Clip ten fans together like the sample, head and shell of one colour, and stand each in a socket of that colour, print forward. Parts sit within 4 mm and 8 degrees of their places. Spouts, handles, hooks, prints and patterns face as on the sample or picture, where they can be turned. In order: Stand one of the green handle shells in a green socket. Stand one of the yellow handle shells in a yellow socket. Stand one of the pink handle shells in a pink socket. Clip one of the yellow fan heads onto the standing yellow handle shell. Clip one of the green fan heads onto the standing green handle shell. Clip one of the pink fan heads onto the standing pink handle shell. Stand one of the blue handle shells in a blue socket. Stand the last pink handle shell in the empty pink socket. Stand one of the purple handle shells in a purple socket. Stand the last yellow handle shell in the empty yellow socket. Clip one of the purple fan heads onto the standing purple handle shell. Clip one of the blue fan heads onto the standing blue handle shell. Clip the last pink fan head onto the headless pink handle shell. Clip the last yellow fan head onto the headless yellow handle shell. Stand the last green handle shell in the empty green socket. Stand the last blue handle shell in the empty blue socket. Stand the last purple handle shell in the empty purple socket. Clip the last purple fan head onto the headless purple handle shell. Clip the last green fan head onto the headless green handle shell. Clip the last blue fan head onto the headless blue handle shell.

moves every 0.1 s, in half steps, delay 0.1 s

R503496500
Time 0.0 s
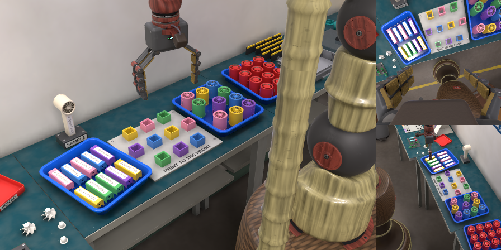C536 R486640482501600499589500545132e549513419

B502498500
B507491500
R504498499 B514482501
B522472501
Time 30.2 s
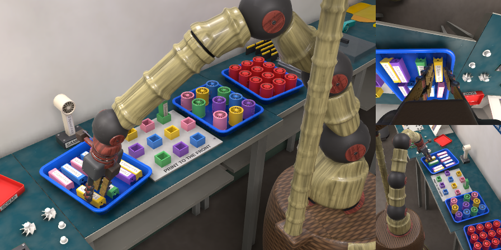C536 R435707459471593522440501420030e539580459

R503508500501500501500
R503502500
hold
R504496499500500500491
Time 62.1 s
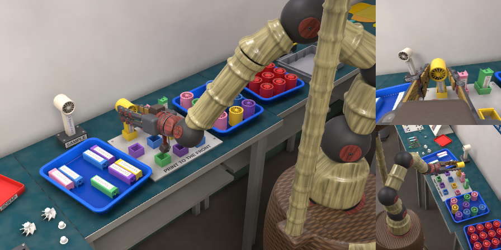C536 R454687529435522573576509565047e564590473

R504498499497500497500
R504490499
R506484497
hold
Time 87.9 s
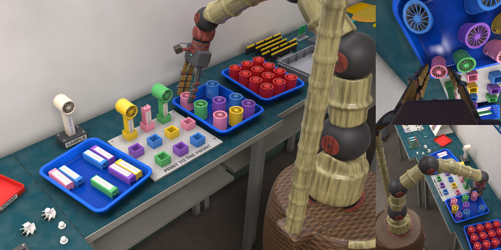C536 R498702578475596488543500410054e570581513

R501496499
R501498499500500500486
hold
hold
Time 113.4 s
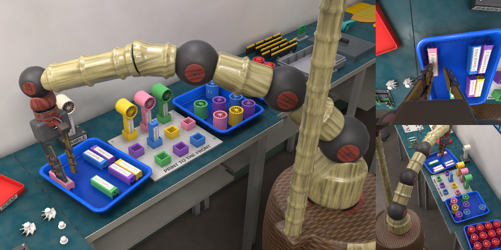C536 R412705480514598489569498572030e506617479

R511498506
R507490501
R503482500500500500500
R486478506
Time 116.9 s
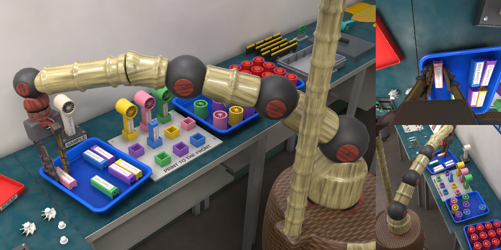C536 R404709485514598488569500573030e499629482

hold
hold
hold
hold
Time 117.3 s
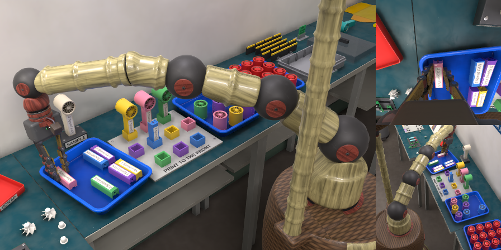C536 R404709485513598488569500573025e499629482

R504496499501500501495
hold
hold
hold
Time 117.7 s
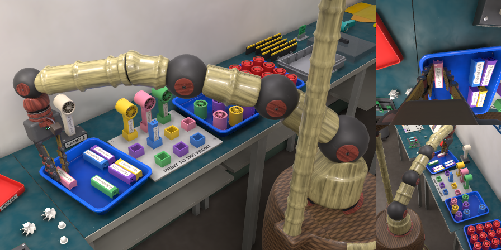C536 R404709485513598488569500573025e500628481

R506472500
R506444500501500501500
R506406500507500507500
R510390501514500511500
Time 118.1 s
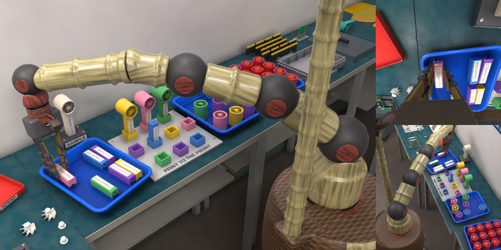C536 R404704485513599488569500573025e500627481

R521380510520502517500
R538388519523502520500
R555408530523502520500
R571432537524502519500
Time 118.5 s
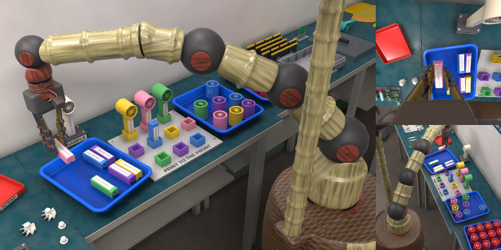C536 R407682487502600501570498572025e512607478

R580462544525502520500
R585478546525502520500
R590488549525502523500
R594490553530502524500
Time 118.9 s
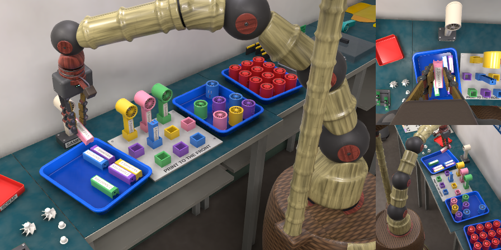C536 R425672497485597520571497570025e542582475

R600492556531504526500
R602492557532504527500
R603494559534504528500
R606494559534502528500
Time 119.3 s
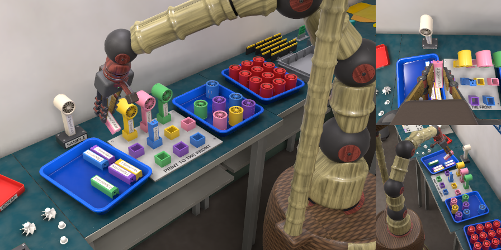C536 R445671509467585540573496568025e569573473

R604494557534502528500
R602494554531504528500
R597494553530504527500
R597492556530502527500
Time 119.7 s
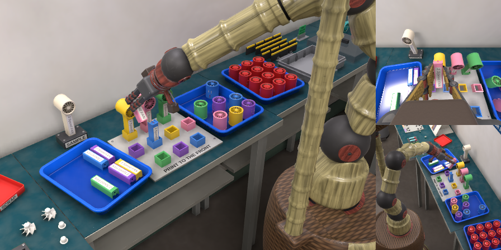C536 R463671519453568556574497567025e588573472

R597492556528502526500
R602496554527502527500
R602502554525504526500
R602524554527502524500
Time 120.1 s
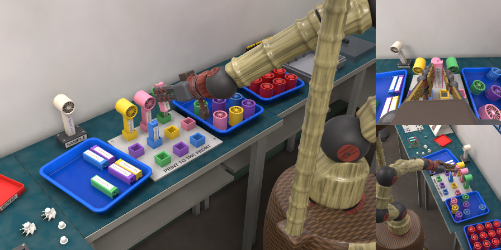C536 R483670531442546567575498566025e611583469

R592546550525502523500
R565570534521502518500
R534578517515502516500
R511566506510500510500
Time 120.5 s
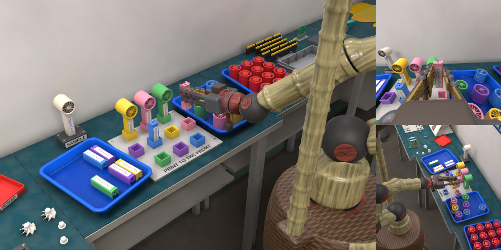C536 R501680541437525573576500565025e625603462

R501544501
R501518499501500501500
R501502499
hold
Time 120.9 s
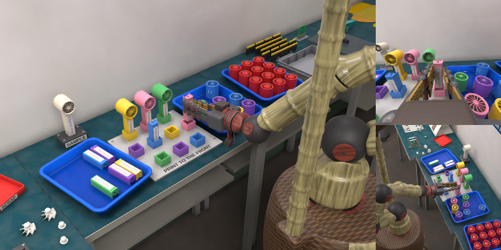C536 R502691541436518575576500565025e619607464

hold
hold
hold
hold
Re493492501
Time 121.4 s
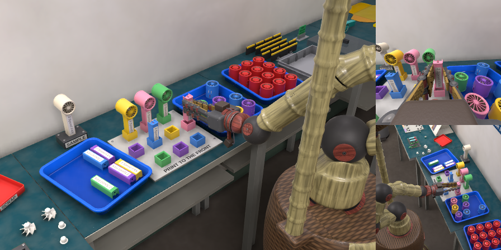C536 R502691541436518575576500565025e618607465

hold
hold
hold
hold
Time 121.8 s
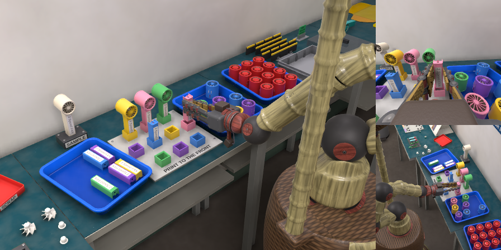C536 R502691541436518575576500565025e617606465

hold
hold
hold
R500498500
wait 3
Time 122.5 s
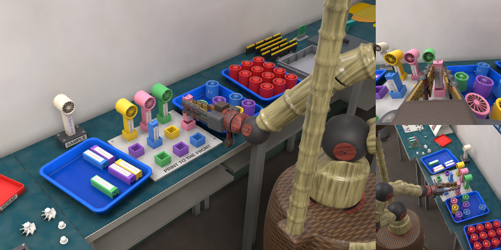C536 R501691541436518575576500565025e617605465

R503502500
R499512501499500499500
R499520501
R500522500
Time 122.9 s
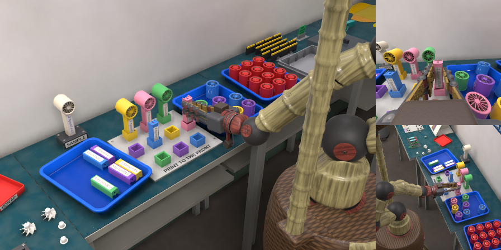C536 R501693542436519575576500565025e614605466

R503528500
R500538500
R497534503
R500516500
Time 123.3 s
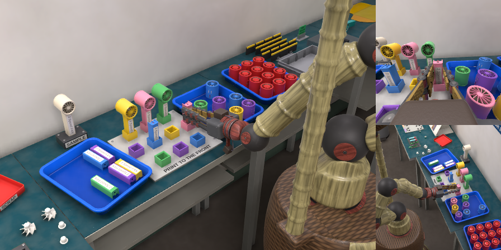C536 R501699542436519575576500565025e608604468

hold
hold
R500502500499498499510
Re487494504
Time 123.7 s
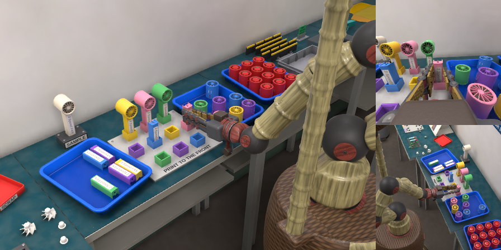C536 R501699542436518575576500565025e605604469

hold
R500500500500500500500
R503496500
hold
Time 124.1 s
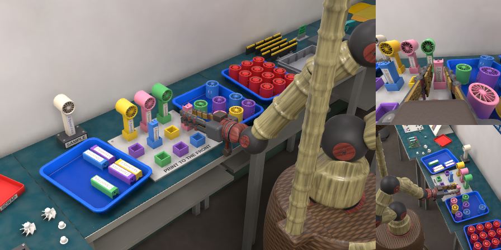C536 R501700542436519574576500565035e604603469

hold
hold
R514484486501500499500
R523470472503498494500
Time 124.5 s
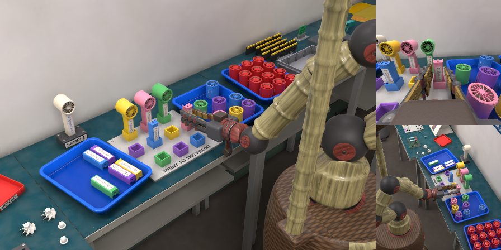C536 R501700542436519574576500565035e604603469

R516454462509494477500
R496448459516490456495
R465458450526484435500
R439476445532476424500
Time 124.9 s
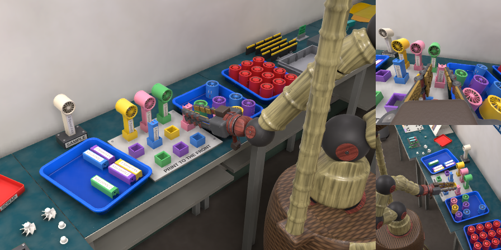C536 R502692534437526573570478568035e611595468

R428488442534468418500
R430492443533462417500
R438494446532458418500
R444494449530454422500
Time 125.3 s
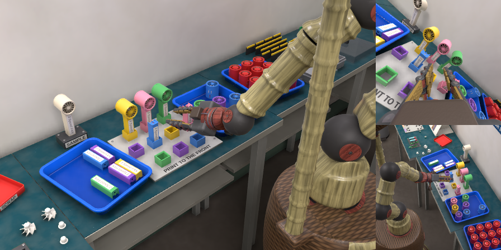C536 R488690522441546567526432569030e600581471

R448494453529452427500
R448494456526450432500
R451494459524448436500
R455494460522448442500
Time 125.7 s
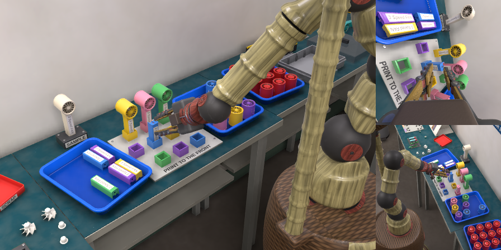C536 R476689511449564557459423549030e584569471

R459494462519446445500
R461494463517446449500
R459494464517446452500
R459494464516446453500
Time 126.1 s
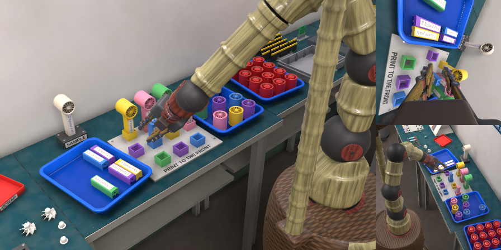C536 R467689504455576548420442517030e575565470

R459494464513444456500
R459496462512442458500
R458496460510440459500
R451500456509436460500
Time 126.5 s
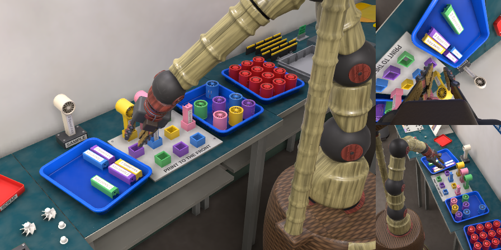C536 R459689497462584539407466482030e569565470

R447506452506432460500
R447520452506430460500
R454542459503432466500
R468554470502442473500
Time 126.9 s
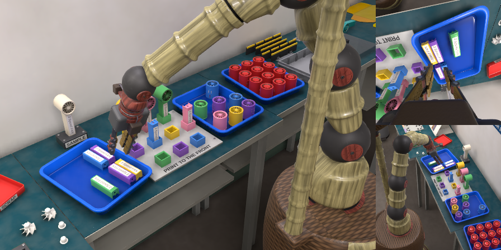C536 R446693486473593526424495435030e553570470

R487548484501462484500
R500530494500480494500
hold
hold
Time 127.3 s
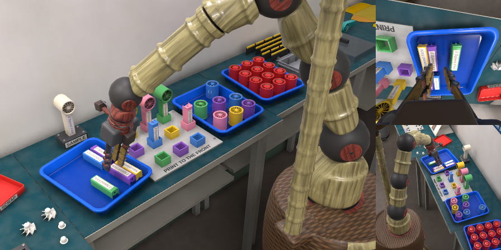C536 R444701484476595521437501422030e547573470

hold
hold
hold
R503498500
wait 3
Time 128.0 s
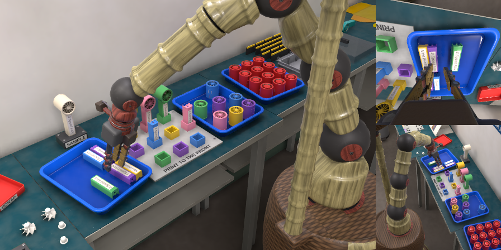C536 R444701485475595521437501422030e547573470

R501504499499500499500
R501514499497500497500
R503518500
R501512499
R496506490
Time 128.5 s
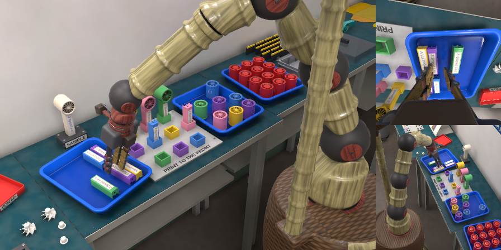C536 R444704485477595520437501422030e545574471

R489506483
R483506477
R483506477
R490504484
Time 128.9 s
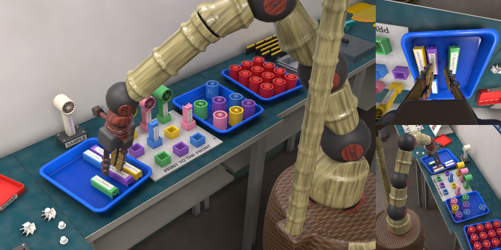C536 R442704482477595520437501422030e543575469

R497502491
R500494497
R500486494
R489484483
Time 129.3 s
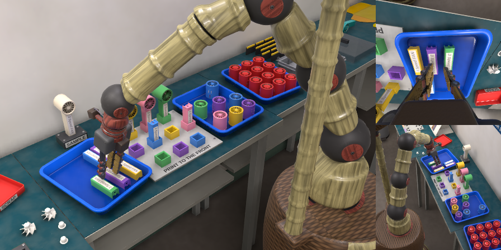C536 R440704480477595520437501422030e542576469

R478490466
R471500459
R471504459
R482506476
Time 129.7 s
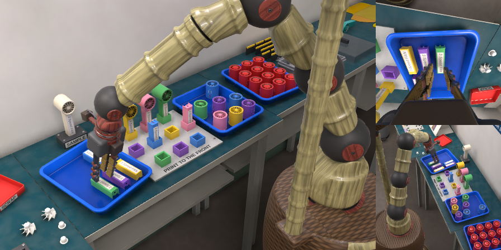C536 R436703474477595520437501422030e540577466

R496508490
R501506499
R499506496
R499504496
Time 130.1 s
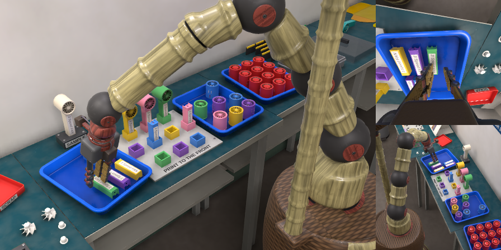C536 R433704471477595520437501422030e537579465

R499500496
R501494499
R507486501
R525482509
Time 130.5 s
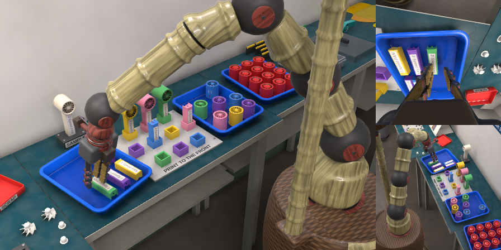C536 R432704470477595520437501422030e537579464

R544480519
R555486524
R555492524
R552496521
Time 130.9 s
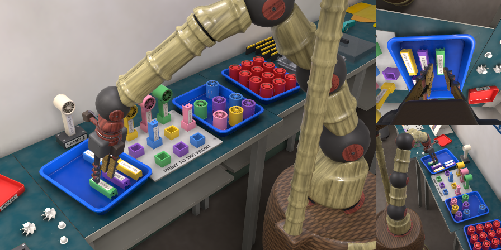C536 R440701474476595520437500422030e543575466

R548496520
R534496514
hold
hold
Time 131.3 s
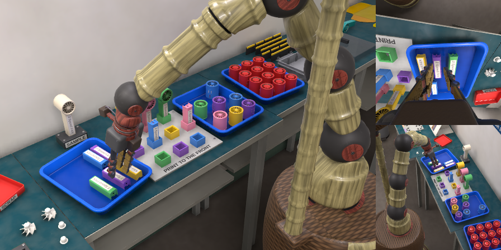C536 R449701478476595520437500422030e550572468

hold
hold
hold
R503502500500498500500
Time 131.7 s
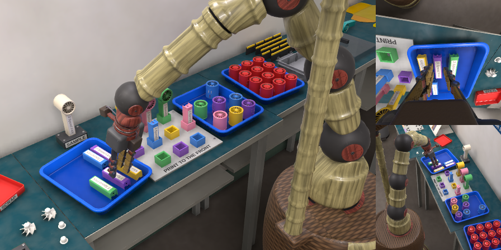C536 R449701478477595520437501422030e550572468

R500512500
R500524500500498500500
R501528499
R503526500
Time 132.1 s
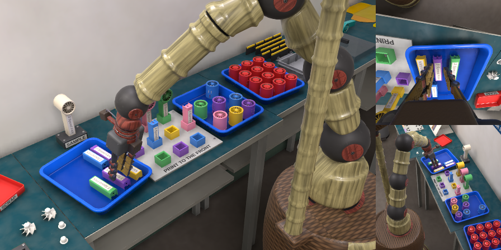C536 R448705478477595519438501422030e548573468

R503518500
R501508499
hold
hold
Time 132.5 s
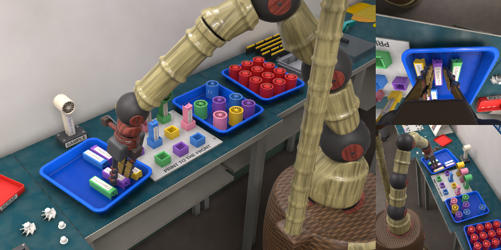C536 R448709478476595519438501422030e545574468

R504496499500500500491
hold
R503498500
hold
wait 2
